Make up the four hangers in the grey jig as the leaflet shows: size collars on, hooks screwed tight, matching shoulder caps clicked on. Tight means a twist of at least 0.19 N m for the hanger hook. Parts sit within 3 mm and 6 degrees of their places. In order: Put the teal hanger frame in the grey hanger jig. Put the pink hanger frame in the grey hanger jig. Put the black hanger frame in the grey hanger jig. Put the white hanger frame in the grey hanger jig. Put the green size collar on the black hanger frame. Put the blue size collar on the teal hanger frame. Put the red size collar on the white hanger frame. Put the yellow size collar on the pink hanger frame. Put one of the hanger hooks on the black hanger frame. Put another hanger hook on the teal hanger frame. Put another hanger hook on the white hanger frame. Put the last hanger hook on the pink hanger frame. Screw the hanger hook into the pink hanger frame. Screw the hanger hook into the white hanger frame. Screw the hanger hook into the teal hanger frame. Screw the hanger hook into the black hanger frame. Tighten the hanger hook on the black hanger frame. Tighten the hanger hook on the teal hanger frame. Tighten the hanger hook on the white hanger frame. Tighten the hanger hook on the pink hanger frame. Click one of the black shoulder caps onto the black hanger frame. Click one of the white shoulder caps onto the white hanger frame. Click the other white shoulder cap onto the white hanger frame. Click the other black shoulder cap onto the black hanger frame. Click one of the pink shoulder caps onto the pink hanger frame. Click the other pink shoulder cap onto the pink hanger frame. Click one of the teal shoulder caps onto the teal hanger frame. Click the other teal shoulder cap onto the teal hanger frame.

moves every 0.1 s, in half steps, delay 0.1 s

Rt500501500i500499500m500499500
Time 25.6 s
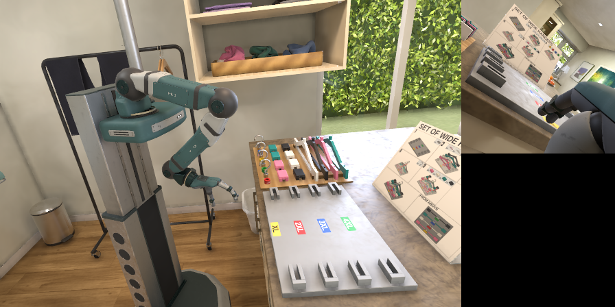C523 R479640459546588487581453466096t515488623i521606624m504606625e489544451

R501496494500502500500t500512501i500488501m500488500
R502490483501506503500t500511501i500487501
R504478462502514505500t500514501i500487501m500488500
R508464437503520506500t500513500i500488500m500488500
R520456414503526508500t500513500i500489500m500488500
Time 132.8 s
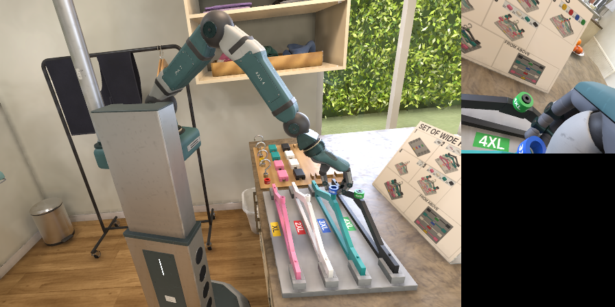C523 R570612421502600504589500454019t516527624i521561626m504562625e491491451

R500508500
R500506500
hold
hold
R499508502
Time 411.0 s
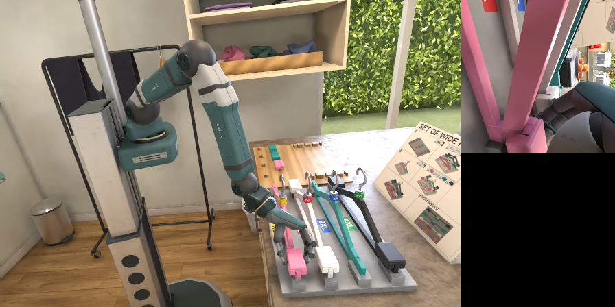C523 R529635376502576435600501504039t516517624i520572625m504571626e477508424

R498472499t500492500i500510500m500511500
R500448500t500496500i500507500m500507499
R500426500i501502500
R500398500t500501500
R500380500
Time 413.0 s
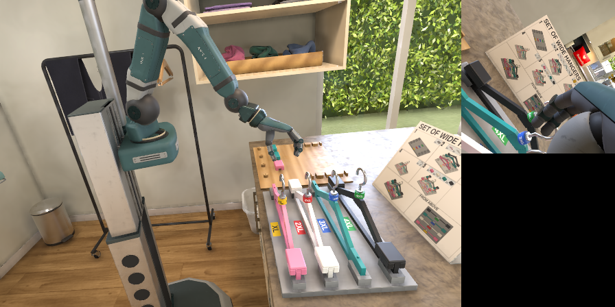C523 R536589443515596476599485502057t515511624i521582625m504583625e453469463

R517548631527496500500
R516550630527496500500
R516550630526496502500
R514550629525496504500
R516550630524496506500
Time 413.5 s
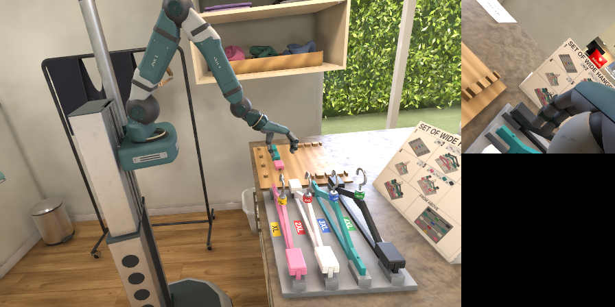C523 R539601475514599499599486502057t515511624i521582625m504583625e464474472

R514552629524498506500
R514552629524498506500
R515550627523500508500
R515550627522500509500
R513552626522502509500
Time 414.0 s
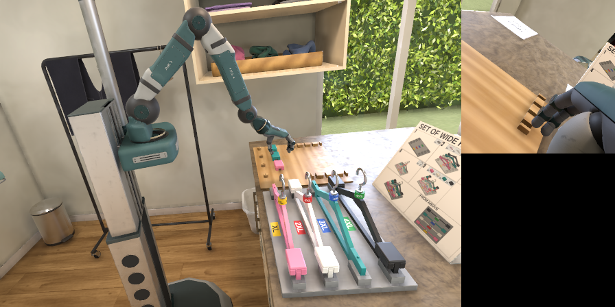C523 R543613507508598519600491501057t515511624i521582625m504583625e475484485

R512554619520502508500
R509558599516502508500
R507562573512502506500
R505552543
R501538519
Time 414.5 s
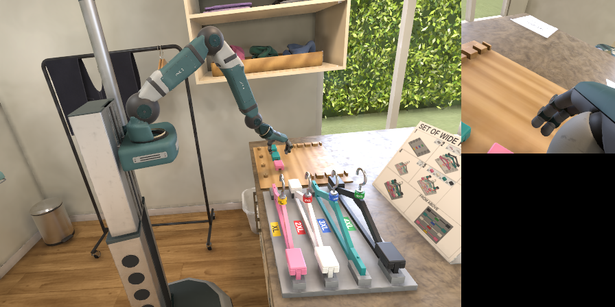C523 R545627534501594533600500499057t515511624i521582625m504583625e483498499

R500520504
hold
hold
hold
R500508500
R500518500
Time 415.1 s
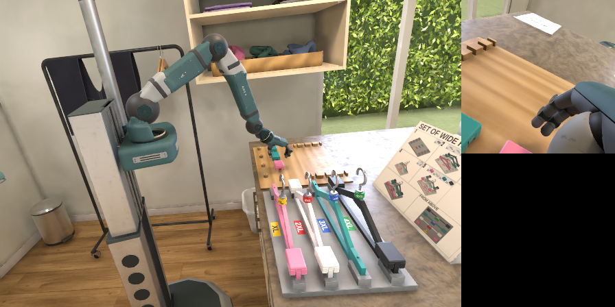C523 R546632537501594534600500499057t515511624i521582625m504583625e485503501

R500530500
R498538499
R498540499499500502500
R500538500
R501530498
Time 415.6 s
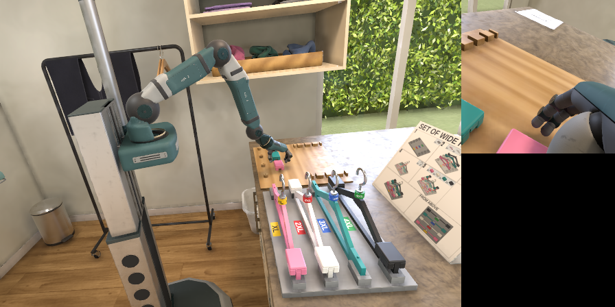C523 R545640537500594534600500499057t515511624i521582625m504583625e488509503

R501522498
hold
R500504500
hold
hold
Rt500505500i500495500m500495500
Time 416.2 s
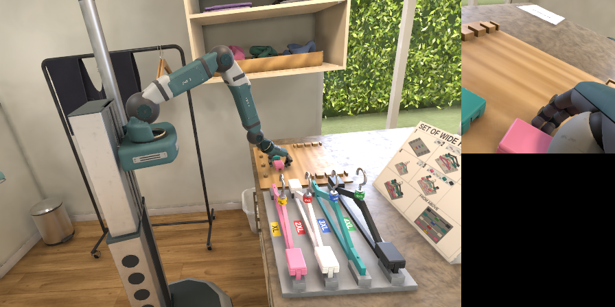C523 R546645537500594534600500499057t515511624i521582625m504583625e489513504

hold
Ri500495500
Rt500504500i500495500m500495500
Rt500504500i500495500m500495500
Rt499504500i500495500
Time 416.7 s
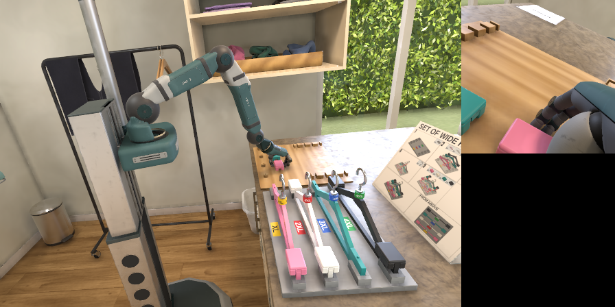C523 R546645537500594534600500499045t516516624i521576625m504576625e489513503

Rt499504500i500495500m500496500
Rt500499500i500495500m500496500
Rt500501500i500499500m500501500
Rt500505499i500498500m500500499
Rt500509499
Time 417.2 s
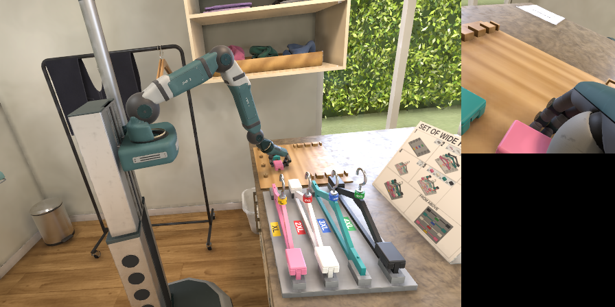C523 R546645537500594534600500499040t515517625i521572626m504573625e489513503

R500500500494492499500i500497499m500498500
R501500503485482499500i500495499m500497500
R500498504474468498500
R499498506469458495500
R498500508465454493500
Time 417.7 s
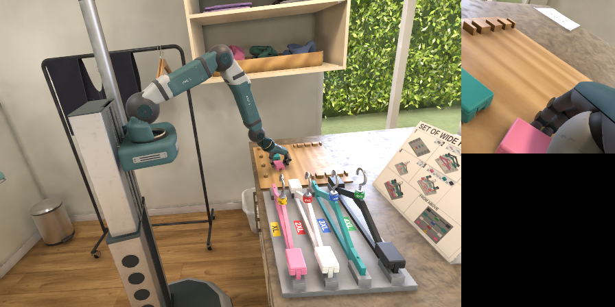C523 R545645537497598521599500515038t515519624i522572625m504573625e489513504

R498502508466452491500
R499500506468452488500
R497500505470452484500
R494502503471452482500
R494498503473456482500
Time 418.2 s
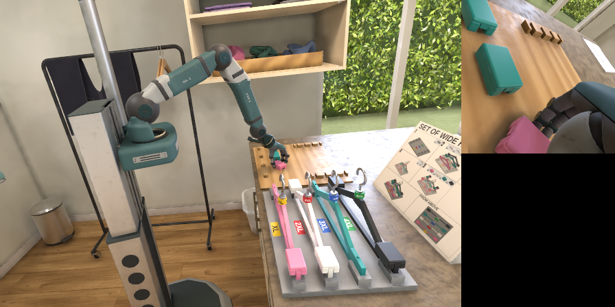C523 R545645537506600492584500555038t515519624i522572625m504573625e488512506

R495476502484472487500
R497454501492488494500
R500450500
R500464500
R500480500
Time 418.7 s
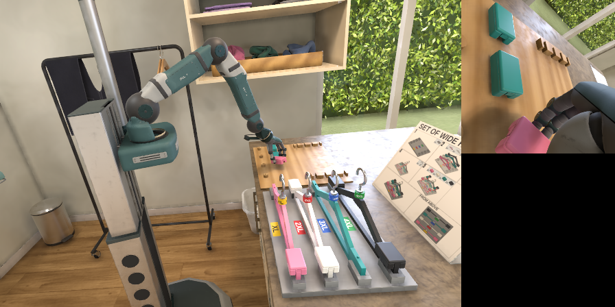C523 R545637537516597484573500569038t515519624i522572625m504573625e485506506

R502492501
hold
R500500500500500500500
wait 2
R501486498
R500474491500502500500
